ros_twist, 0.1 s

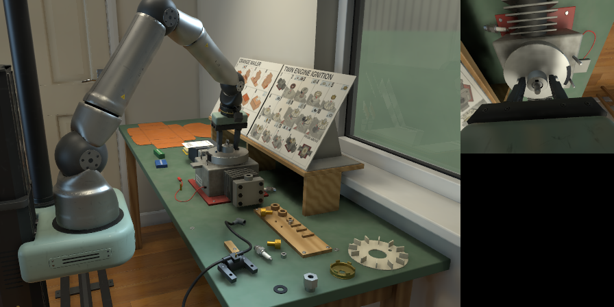R 504 290 152, 0 20 -98, -100 -2 0, 48. Base. Camera 42 -991 539, 33 90 -29, 94 -35 0

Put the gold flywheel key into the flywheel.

twist: {linear: {x: -0.016, y: -0.029, z: 0.101}, angular: {x: 0.00, y: 0.00, z: -0.22}}
gripper: {position: 0.048}
cmd_vel: {linear: {x: 0.000, y: 0.000}, angular: {z: 0.00}}
